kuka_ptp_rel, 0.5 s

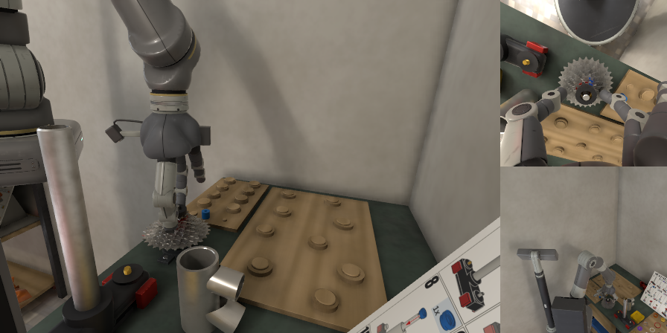R joints 65 12 27 138 -19 37 -107, 337 -224 90, 0 0 -100, 40 92 0, 59, tips 0 -42 176, 30 124 157, 0 40 178, -30 125 157. Torso joints 721. Camera 257 -679 320, 43 85 -31, 90 -44 4

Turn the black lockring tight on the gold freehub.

PTP_REL {A1 1.64, A2 0.55, A3 1.54, A4 -0.37, A5 -1.22, A6 0.22, A7 -10.44}
GRIP(59.5)
